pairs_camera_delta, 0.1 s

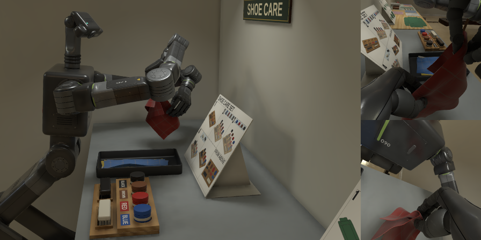R -112 -139 1813, 1 91 41, -95 -11 28, 0, tips 14 39 124, 21 54 126, 4 55 126, -12 49 122, -28 50 109. L -51 -39 1871, -63 77 7, -25 -29 92, 0, tips 16 -42 123, 21 -57 125, 4 -55 125, -13 -52 122, -28 -54 109. Base. Camera 602, 0 -97 -25

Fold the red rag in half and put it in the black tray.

R: position x=+7 y=-5 z=-1 rotation rx=+0.5 ry=-4.7 rz=-1.7 grip=-1 thumb thumb_x=+0 thumb_y=+2 thumb_z=+0 index index_x=+0 index_y=-1 index_z=+0 middle middle_x=+0 middle_y=+0 middle_z=+0 ring ring_x=+0 ring_y=+0 ring_z=+0 little little_x=+0 little_y=+1 little_z=+0 | L: position x=-2 y=+2 z=-4 rotation rx=-0.7 ry=-0.5 rz=+3.1 thumb thumb_x=+0 thumb_y=-3 thumb_z=-1 index index_x=+0 index_y=+3 index_z=-1 middle middle_x=+0 middle_y=+1 middle_z=+0 ring ring_x=+0 ring_y=+0 ring_z=+0 little little_x=+0 little_y=+0 little_z=+0 | base forward=+0 left=+0 turn_left=+0.0
